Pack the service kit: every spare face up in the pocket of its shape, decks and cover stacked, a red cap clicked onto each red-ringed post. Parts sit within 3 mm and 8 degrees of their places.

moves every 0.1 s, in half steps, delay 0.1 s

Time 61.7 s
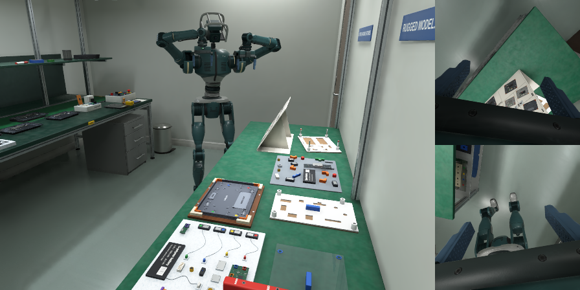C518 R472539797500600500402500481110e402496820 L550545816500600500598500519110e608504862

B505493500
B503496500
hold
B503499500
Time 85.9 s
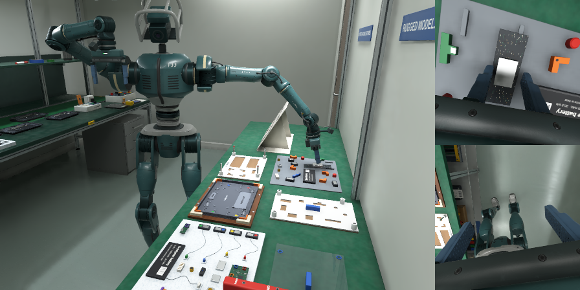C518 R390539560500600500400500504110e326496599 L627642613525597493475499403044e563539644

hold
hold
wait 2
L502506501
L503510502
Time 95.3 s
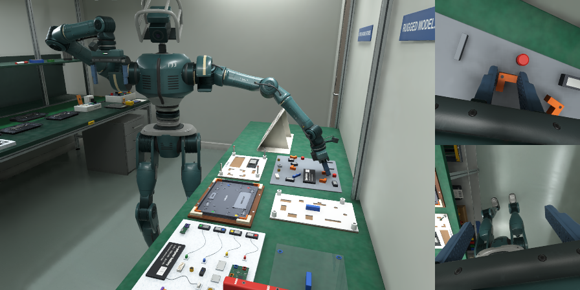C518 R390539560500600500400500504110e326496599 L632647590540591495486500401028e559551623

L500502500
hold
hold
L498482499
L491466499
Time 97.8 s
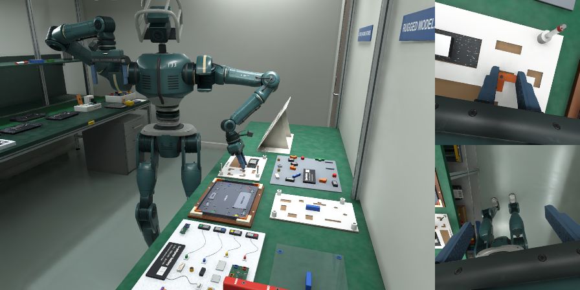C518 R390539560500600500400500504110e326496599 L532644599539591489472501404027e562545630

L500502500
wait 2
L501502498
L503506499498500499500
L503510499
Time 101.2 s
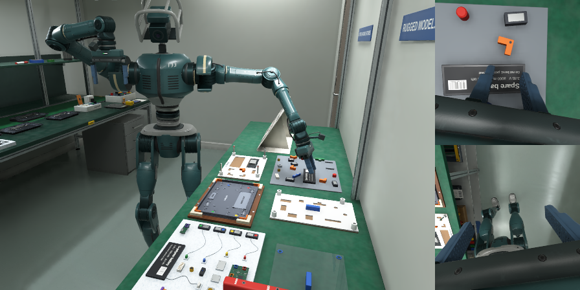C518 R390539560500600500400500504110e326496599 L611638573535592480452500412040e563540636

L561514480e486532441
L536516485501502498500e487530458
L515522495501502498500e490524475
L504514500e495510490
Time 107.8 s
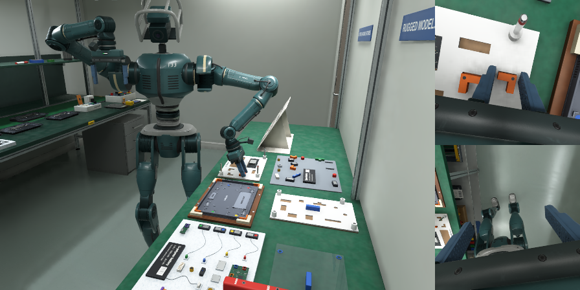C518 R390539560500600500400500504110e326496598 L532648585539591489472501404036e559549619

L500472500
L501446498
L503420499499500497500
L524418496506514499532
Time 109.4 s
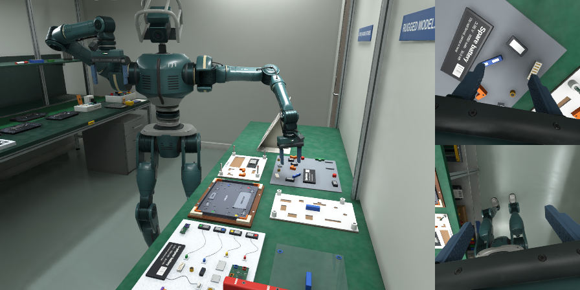C518 R390539560500600500400500504110e326496599 L586632581507600498400507497068e563538642

L577542495505534508500
L564538496503526507500
L544532498501518503500
L522528500500508500500
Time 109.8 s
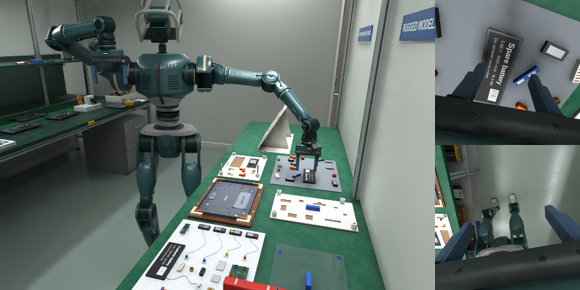C518 R390539560500600500400500504110e326496599 L603641579500600500403500524068e561545625

L507520500
L503510499
hold
hold
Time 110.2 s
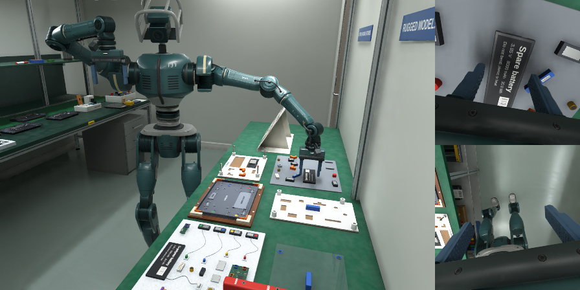C518 R390539560500600500400500504110e326496599 L606645579499600500404499527068e559550621

hold
L500504500498502499500
L503508499
L502510501
L500510500
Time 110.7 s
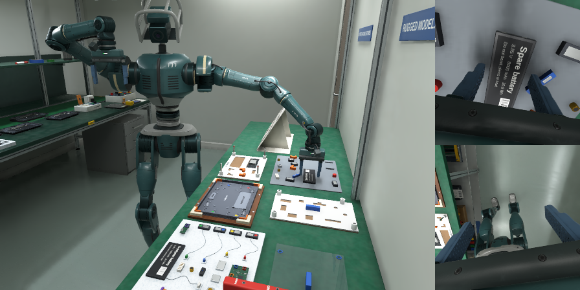C518 R390539560500600500400500504110e326496599 L606646579500600499404500528068e559550620

L498510499
L500508500
L500504500
L500502500
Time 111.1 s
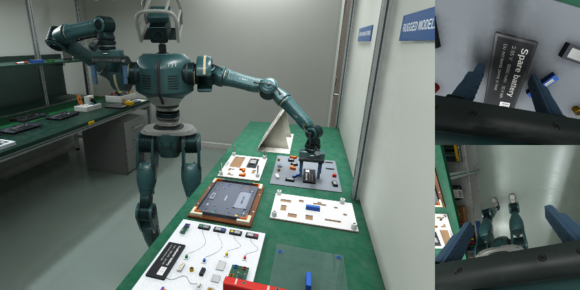C518 R390539560500600500400500504110e326496599 L606648579500600499404500528068e558552619

L500502500500500500460
L500502500500500500460
L498500499500500500460
L500500500500500500460
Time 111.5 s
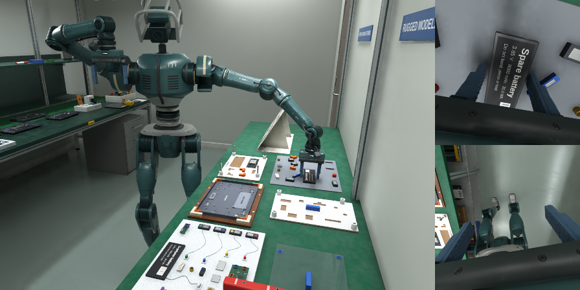C518 R390539560500600500400500504110e326496599 L606648579500600499404500528058e558552619

L500500500500500500490
L500500500500500500490
L500500500500500500490
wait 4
L497478501500502500500
L491460506
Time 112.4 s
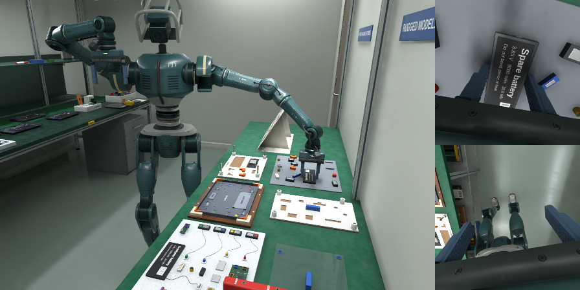C518 R390539560500600500400500504110e326496599 L606648579500600499404500528055e558552619

L470458524500508500500
L442468541500514500500
L423472553500518500500
L408470562499522502500
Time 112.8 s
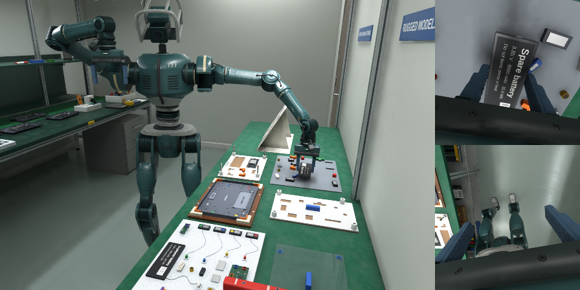C518 R390539560500600500400500504110e326496598 L599641584501600500406501534055e562542632

L397468567499526502500e499464609
L394468572502528501500e491470599
L390470574502528501500e483468592
L392472575502528501500e479468580
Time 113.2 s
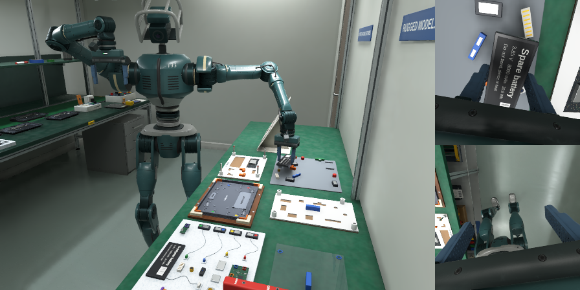C518 R390539560500600500400500504110e326496599 L577634598501600499414501551055e562534656

L393472574503526502500e477468573
L397472571502520504500
L406474568502516501500
L422478554502514501500
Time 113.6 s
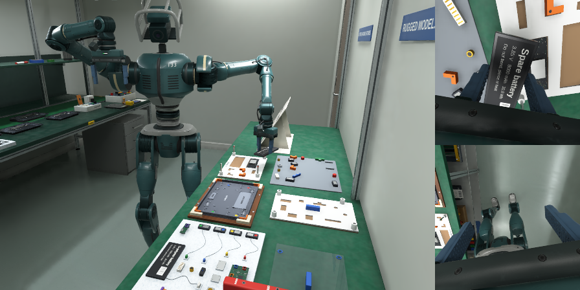C518 R390539560500600500400500504110e326496598 L554628614501600499425501566055e557526672

L441484540502510501500
L460490529502506501500e487492520
L476494518
L490498508
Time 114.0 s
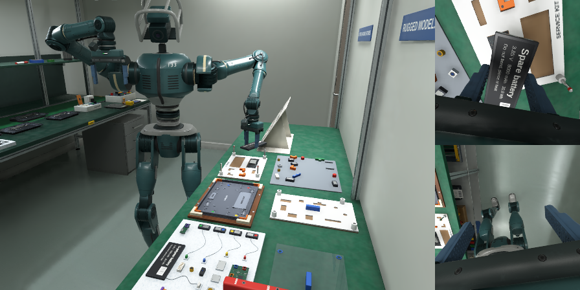C518 R390539560500600500400500504110e326496598 L540625623501600500430501572055e553522679

hold
hold
L500498500
B502499503
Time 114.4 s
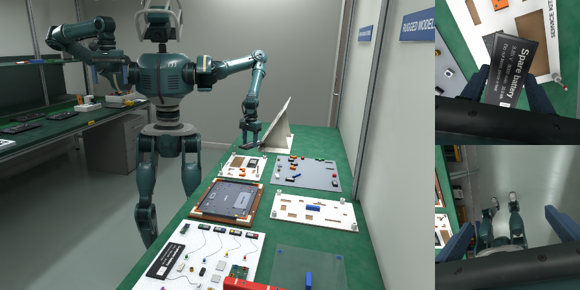C518 R390539560500600500400500504110e326496598 L539625624500600500430500572055e552521679

B508495512
B518490526
B530485540
B539481552
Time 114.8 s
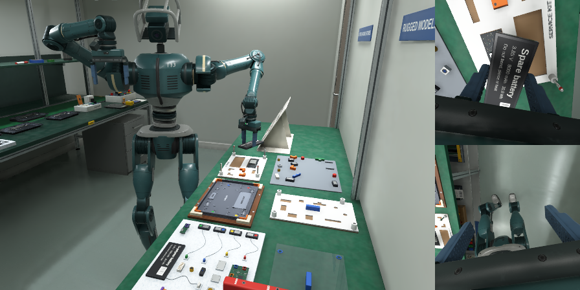C518 R392539554500600500400500498110e326496591 L538624625500600500427500568055e549521681

B546477562
B549475567
B552475571
B552475571
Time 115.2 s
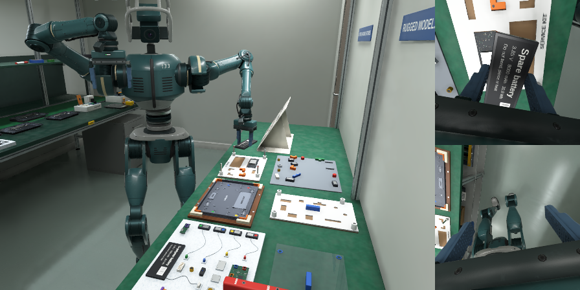C518 R402539528500600500402500479110e331496554 L532624626500600500415500553055e533521683

B550476569
B545478561
B538481552
B531484543
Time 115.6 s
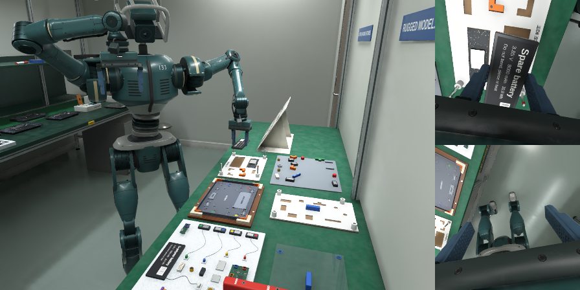C518 R419539503500600501408500460110e344496514 L526624625500600500406500534055e515521682

B521489530
B511495515
hold
hold
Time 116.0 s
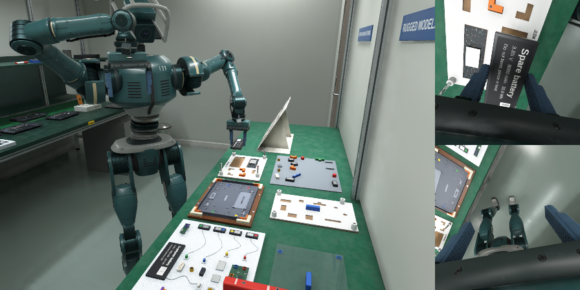C518 R427539495500600501412500453110e353496496 L524624625500600500404500527055e507521680

hold
hold
hold
hold
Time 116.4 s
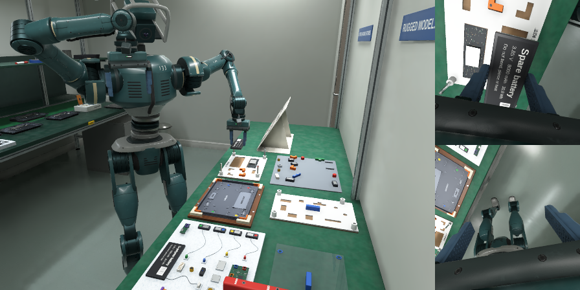C518 R426539496500600500412500453110e352496497 L524624625500600500404500527055e507521680

L500502500
L500516500
L498532499
L497552501
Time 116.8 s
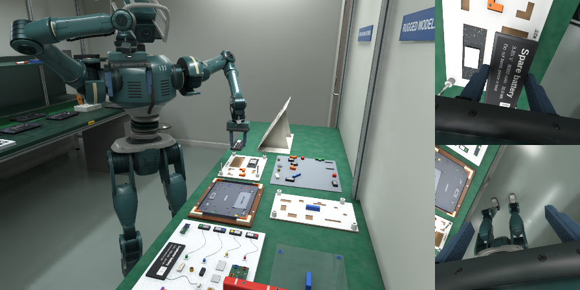C518 R426539496500600500412500453110e352496497 L524627625500600500404500527055e509522680

L497566501
L499566502e540534476
L497556501e537530472
L497540501e535512472
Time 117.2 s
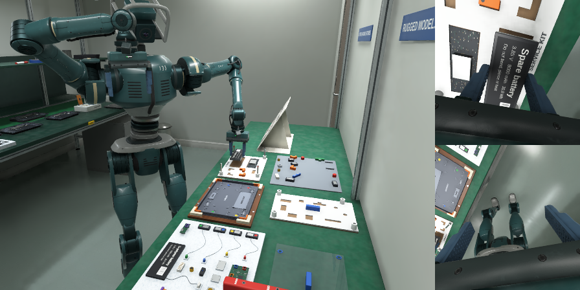C518 R426539496500600500412500453110e352496497 L524641626501600500404500527055e517528675

L499524502499500502500
L499512502
hold
hold
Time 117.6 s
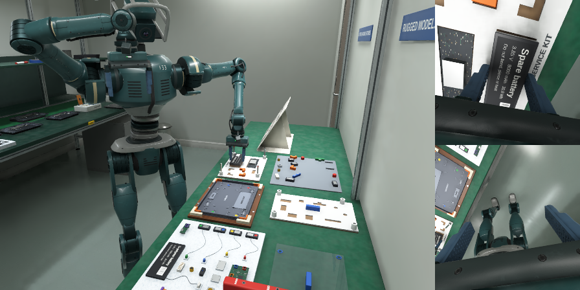C518 R426539496500600500412500453110e352496497 L523646626500600500404500527055e523531670

L499504497
L499508497501502498500e513500487
L498510499e516500482
L497508501500500500500e511502486
L500508500e510502488
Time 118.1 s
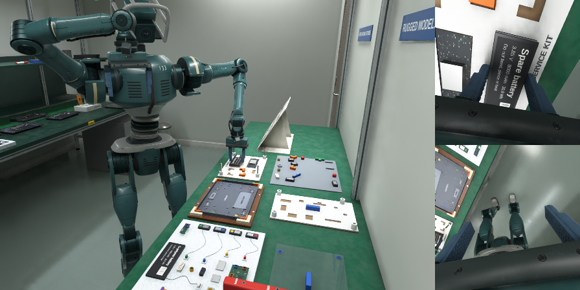C518 R426539496500600500412500453110e352496497 L523648625501600500404501528055e525531668

L499510502e511502486
L500506500
hold
hold
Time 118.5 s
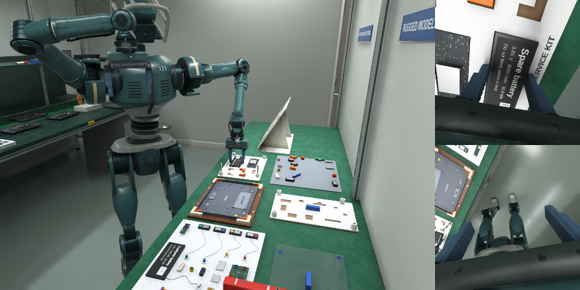C518 R426539496500600500412500453110e352496497 L523649626501600500404501528056e527531665

hold
L500502500500500500510
L500502500500500500509
hold
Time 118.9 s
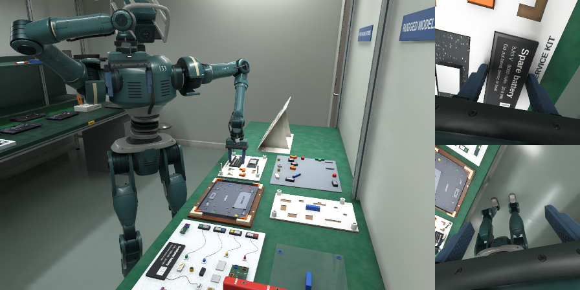C518 R426539496500600500412500453110e352496497 L523650626501600500404501528064e527531665

hold
L503490499
L506474499
L527470491500504500500
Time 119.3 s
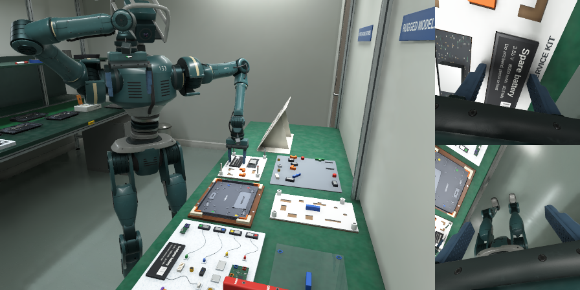C518 R426539496500600500412500453110e352496497 L524648625501600500404501528065e527531666

L564482482500510500500
L596490474500514500476
L611494469500518500500
L615494465501520498500
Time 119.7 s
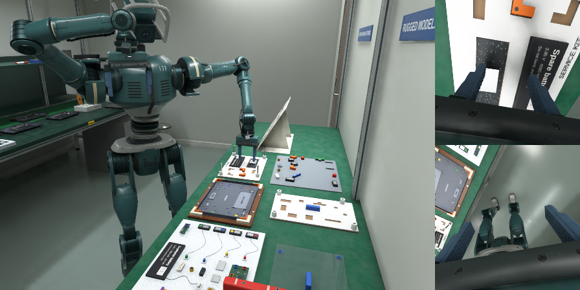C518 R426539496500600500412500453110e352496497 L539644621500600500407500536065e527529665

L618494465501520498500
L617494466500520500500
L617494466500520500500
L613494469501518498500
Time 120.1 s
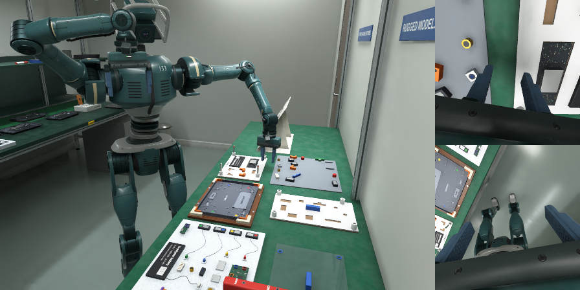C518 R426539496500600500412500453110e352496497 L565642614500600500413500549041e533534658

L607496471501514498500
L594498473499510497500
L576498478499508497500
L555504485501506498500
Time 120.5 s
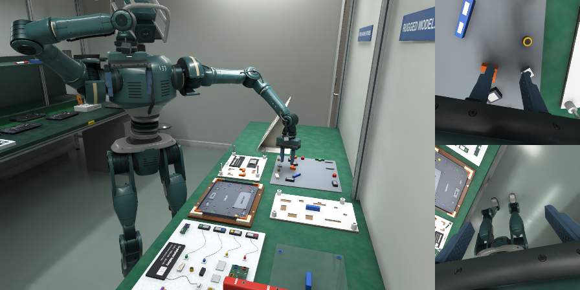C518 R426539496500600500412500453110e352496497 L587641608500600500418501558041e539541646

L530514493
L513514499e506504480
hold
hold
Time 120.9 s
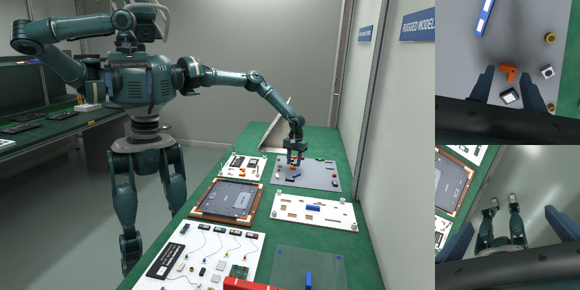C518 R426539496500600500412500453110e352496497 L593643606501600500419501559041e542545638

L499502502500500500500
hold
hold
L500504500
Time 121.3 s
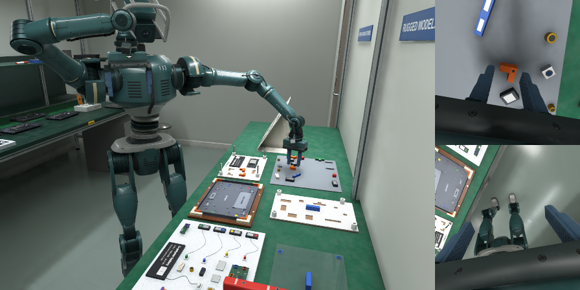C518 R426539496500600500412500453110e352496497 L593643606501600500419501559041e542545638

L498510499
L498516499
L500520500
L499518502
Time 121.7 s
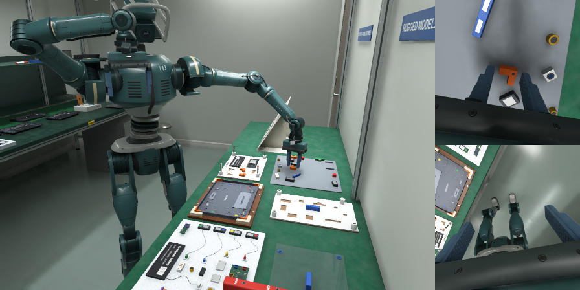C518 R426539496500600500412500453110e352496497 L593646606501600500419501559041e542545637

L499512502
L500506500
hold
hold
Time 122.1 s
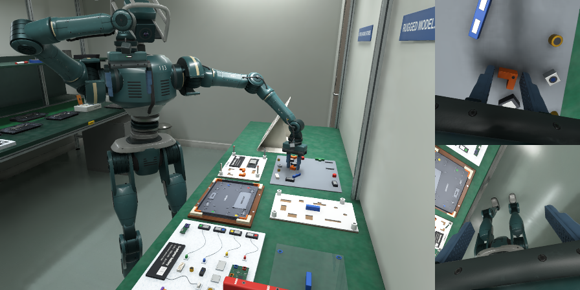C518 R426539496500600500412500453110e352496497 L593648606501600500419501559041e542547636

L500500500500500500460
hold
L500502500
hold
hold
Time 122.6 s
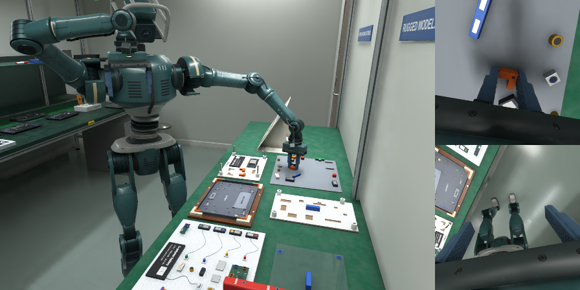C518 R426539496500600500412500453110e352496497 L593648606501600500419501559028e542547636

hold
L498484499
L494468498500502500500
L465466499500516500500
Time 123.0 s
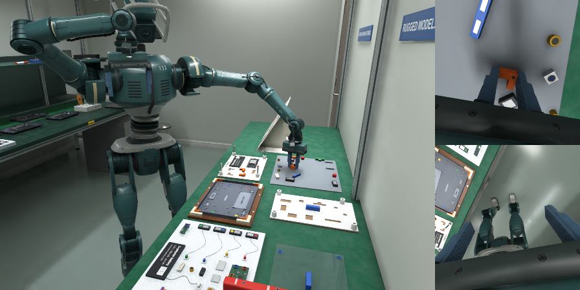C518 R426539496500600500412500453110e352496497 L593646606501600500420501559027e542546637

L429476499500532500500
L403482499500546500500
L390486498499552502500
L382492498499558502500
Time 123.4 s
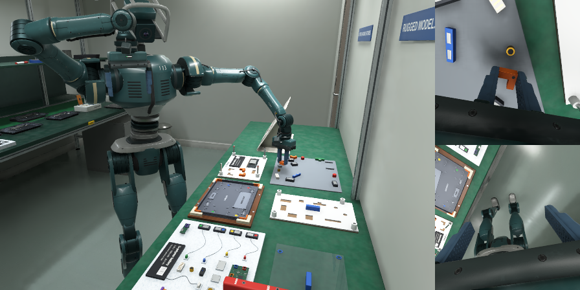C518 R426539496500600500412500453110e352496497 L576641606502600500438501579027e538540648

L380494498501562503500
L379498500502562501500
L379502500502562501500e486492525
L379506500501558503500
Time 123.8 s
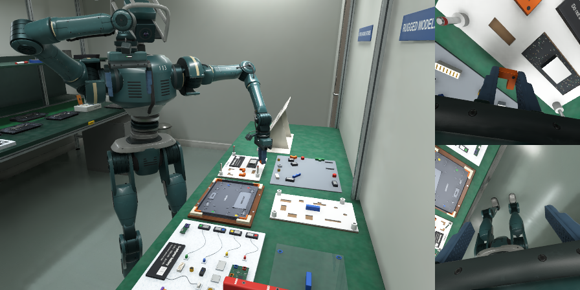C518 R426539496500600500412500453110e352496497 L550640605502600500480500598027e534534657

L382506498501552503500
L391508499501540503500
L401510498499532502500
L419510500500524500500
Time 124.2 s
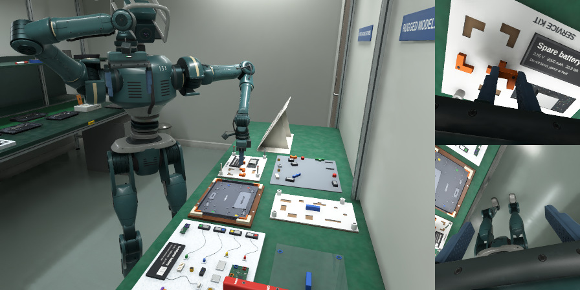C518 R426539496500600500412500453110e352496497 L525642605501600500516500599027e533534658

L435510501500518500500
L462516499500510500500
L486522500501504503500
hold
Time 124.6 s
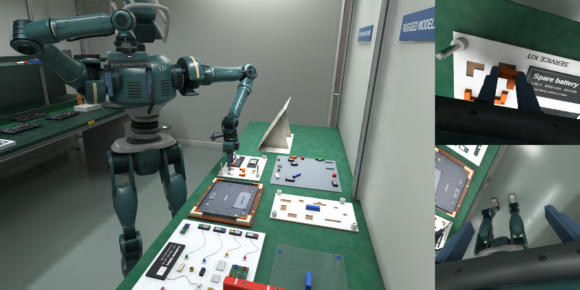C518 R426539496500600500412500453110e352496497 L514645605501600500528499596027e536537654

L500504500
hold
hold
L501504498
L503508499499500497500
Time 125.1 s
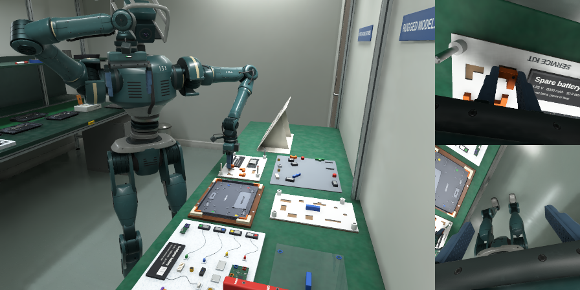C518 R426539496500600500412500453110e352496497 L514646605500600500528500596027e536538652

L502510501
L500510500
L500510500
L500508500
